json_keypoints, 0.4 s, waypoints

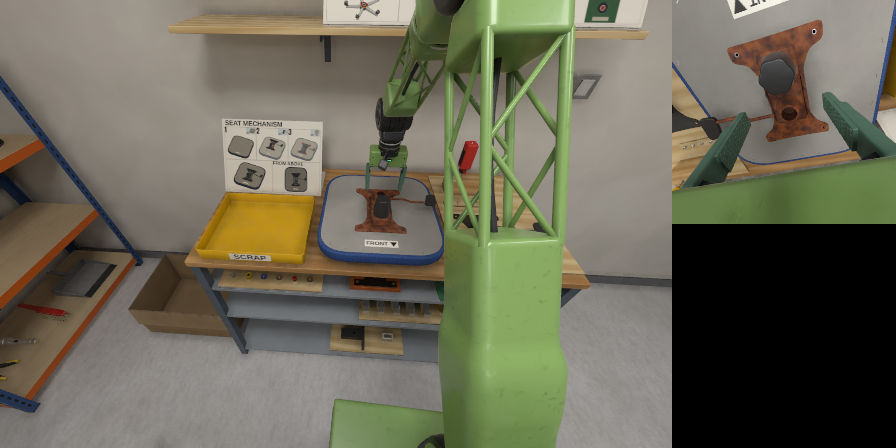R 791 126 988, 0 0 -100, -4 100 0, 98. Base. Camera 22 204 1534, 72 8 -69, 11 -99 0
{"arm": {"points": [791.4, 126.9, 1107.7, 794.0, 67.5, 987.9, 788.7, 185.4, 987.5]}, "base": [0.0, 0.0, 0.000]}

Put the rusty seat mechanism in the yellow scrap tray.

{"arm": {"points": [791.7, 126.6, 1096.7, 794.0, 70.4, 976.8, 789.0, 182.3, 976.6]}, "base": [0.0, 0.1, 0.000]}
